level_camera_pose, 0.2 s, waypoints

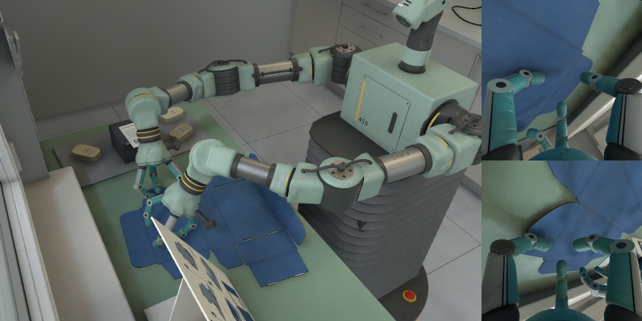R -180 812 842, 17 89 -42, 34 -45 -82, 38, tips 0 -27 133, 23 13 133, -23 13 133. L -161 808 706, -49 85 -21, -6 -27 -96, 62, tips 0 40 142, 33 -19 142, -34 -20 142. Base. Camera 839, 2 63 78, 100 -4 0
R455703461517589458534455418038t500500500i500500500m500500500 L460702427451585479494473404062t500500500i500500500m500500500 B500500500

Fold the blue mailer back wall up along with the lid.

R454707462513595471536468412037m501500500 L460705427451585479495473404085i529483501
